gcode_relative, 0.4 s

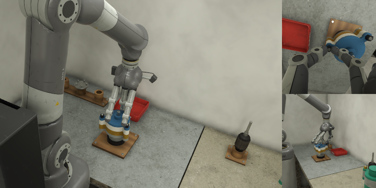R 460 -56 152, 0 0 -100, -98 -18 0, 7, tips 0 -15 176, 30 126 155, 0 15 179, -30 126 155. Camera -376 -415 853, 77 28 -58, 41 -90 11

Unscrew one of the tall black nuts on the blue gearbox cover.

G91 G1 X0.1 Y-0.3 Z-0.1 A0.0 B-0.1 C32.0 S0.0
